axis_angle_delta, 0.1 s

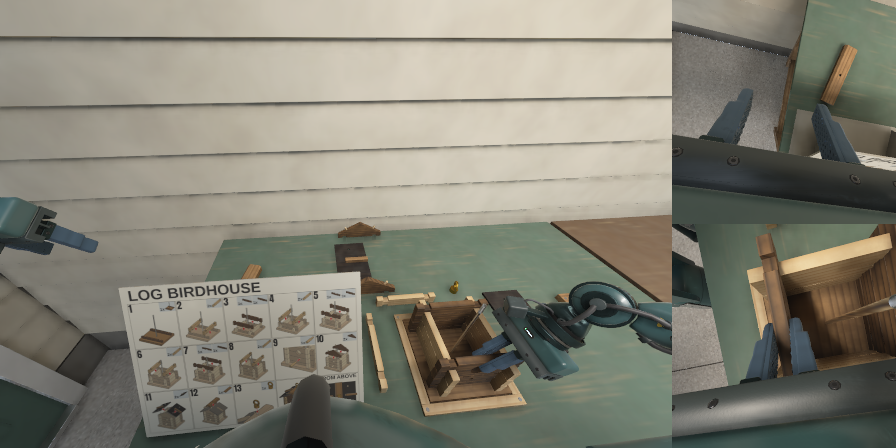R 268 -309 115, 0 51 -86, 100 -1 0, 14. L 428 423 328, 47 -1 -88, -2 -100 0, 63. Base. Head -5 38. Camera 115 -8 590, 78 -7 -62, -9 -100 0

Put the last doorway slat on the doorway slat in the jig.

right position: 0.0 -0.1 -0.3; rotation: -0.33 -0.04 -0.94 0.3; gripper: 0.0
left position: 0.0 0.0 0.0
base: 0.0 0.0 0.0
